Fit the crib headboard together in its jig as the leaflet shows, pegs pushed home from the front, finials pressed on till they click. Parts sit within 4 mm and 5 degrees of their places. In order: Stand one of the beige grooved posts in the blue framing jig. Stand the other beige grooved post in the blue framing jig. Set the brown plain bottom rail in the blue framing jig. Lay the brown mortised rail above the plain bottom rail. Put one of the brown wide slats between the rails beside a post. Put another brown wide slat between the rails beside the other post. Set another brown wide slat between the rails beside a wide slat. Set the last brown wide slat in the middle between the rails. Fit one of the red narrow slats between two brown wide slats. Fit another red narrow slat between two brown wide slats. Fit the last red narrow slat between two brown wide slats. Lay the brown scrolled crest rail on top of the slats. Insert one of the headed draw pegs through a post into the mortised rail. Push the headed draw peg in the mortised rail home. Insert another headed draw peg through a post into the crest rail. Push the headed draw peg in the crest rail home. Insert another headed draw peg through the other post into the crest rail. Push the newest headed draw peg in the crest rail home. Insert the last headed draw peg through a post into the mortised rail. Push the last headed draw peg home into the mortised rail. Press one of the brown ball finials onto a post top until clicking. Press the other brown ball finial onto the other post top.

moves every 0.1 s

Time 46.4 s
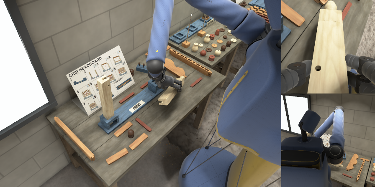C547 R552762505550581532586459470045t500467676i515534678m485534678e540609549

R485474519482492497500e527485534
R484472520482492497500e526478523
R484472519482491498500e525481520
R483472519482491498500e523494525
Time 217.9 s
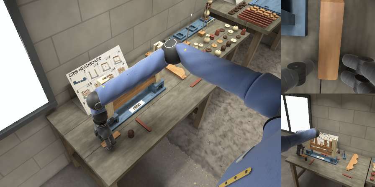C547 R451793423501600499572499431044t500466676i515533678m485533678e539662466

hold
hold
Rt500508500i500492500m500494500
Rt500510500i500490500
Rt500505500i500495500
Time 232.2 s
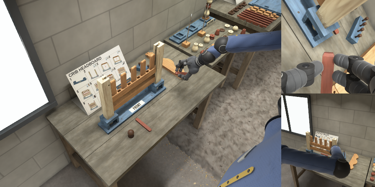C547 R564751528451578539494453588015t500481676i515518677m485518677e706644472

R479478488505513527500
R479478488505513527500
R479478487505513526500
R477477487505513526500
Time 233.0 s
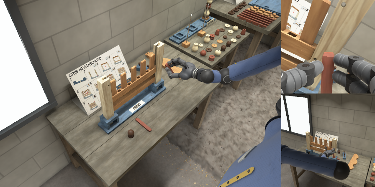C547 R544731518431529567557465574015t500481676i515518677m485518677e701652474

R465464483504504529500
R462462481503502529500
R463462482503502526500
R465466484503502523500
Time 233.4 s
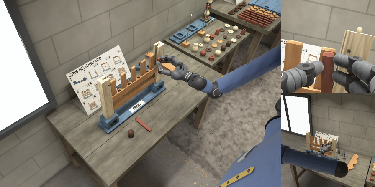C547 R529715511428501570569489571015t500481676i515518677m485518677e686668481

R471477490503502518500
R476490497503501512500
R483502503502501506500e476516505
R487508507
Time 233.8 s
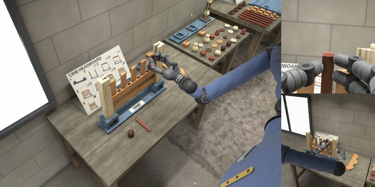C547 R519709509430486571571500570015t500481676i515518677m485518677e672679484

R493506505
R497503501
hold
hold
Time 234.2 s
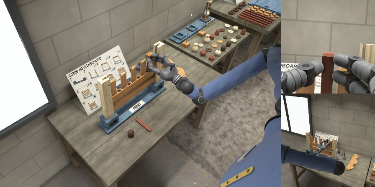C547 R517712511431486571571500570015t500481676i515518677m485518677e670680484

hold
hold
hold
R501498498
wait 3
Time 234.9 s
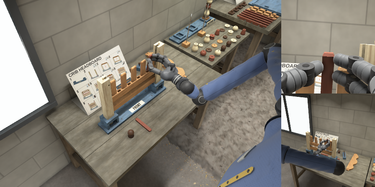C547 R517712511431486571571500570015t500481676i515518677m485518677e670680484

R498503499
R497507500499499500500
R497507501498499499500
R499505501
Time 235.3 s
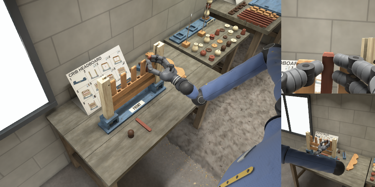C547 R516714512430487570571501570015t500481676i515518677m485518677e670681484

R499503500498500498500
R498502500498500497500
R498501500498500498500
R498503500498500498500
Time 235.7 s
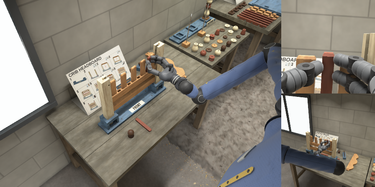C547 R515716512430491571571501570015t500481676i515518677m485518677e670680484

R498505500498500498500
R498505500
R499504499
hold
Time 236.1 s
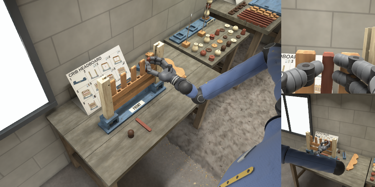C547 R515718513430493571571501570015t500481676i515518677m485518677e670680484

hold
R500498499
hold
hold
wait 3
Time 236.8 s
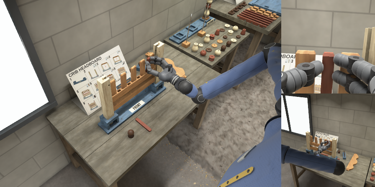C547 R515718513430494571571500570015t500481676i515518677m485518677e670680484

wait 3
R500499498t500506498i500495499m500495499
R500500498t500501500i500499500m500499500
R500500497t500499500i500501500m500501500
Rt500497500i500503500m500503500
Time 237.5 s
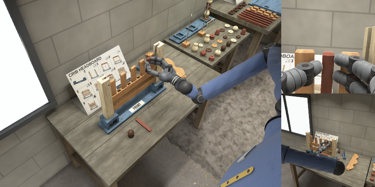C547 R515719513430493571571500570017t500479676i515519678m485519678e670680484

Rt500496500i500504500m500504500
Rt500495500i500505500m500506500
Rt500495500i500505500m500507500
Rt500495500m500506500
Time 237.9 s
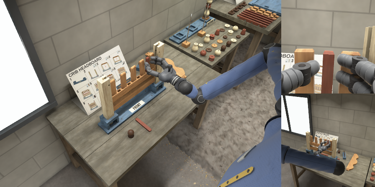C547 R515719513430493571571500570028t500474676i515525678m485524677e670680484

Rm500505500
Rm500504501
hold
R501499499t500501500
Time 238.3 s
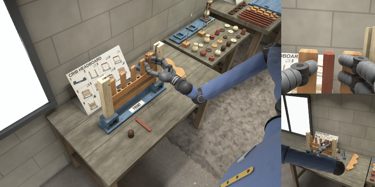C547 R515719513430493571571500570032t500472676i515526678m485527678e670680484

R505499494
R512500486m500502501
R517501481501499498500m500500501
R517502482503497495500m500498500
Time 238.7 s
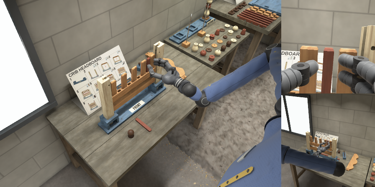C547 R520720508429494570570498571032t500473676i515526678m485528679e673680483

R514505487505494490500
R509508493507491484500
R506510498509489480500
R505513499511487477500
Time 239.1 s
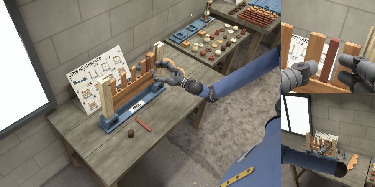C547 R523724505421504561558475578031t500473676i515526678m485527678e683671481

R505513499511486476500
R505513499511485475500
R505512500511485475500
R505512500511486475500
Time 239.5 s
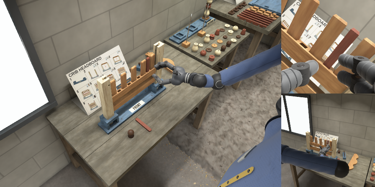C547 R525731505414523547529446579031t500473676i515526678m485527678e694658478

R504512499511486475500
R504512499511486475500
R504512499511486475500
R504512499510487475500
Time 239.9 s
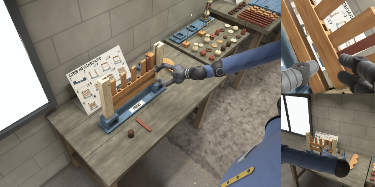C547 R527737505418544536492429570031t500473676i515526678m485527678e698652477

R503511498511487474500
R503512498511486474500e489495508
R503513498511486475500e482498510
R502512499511487475500e476501513
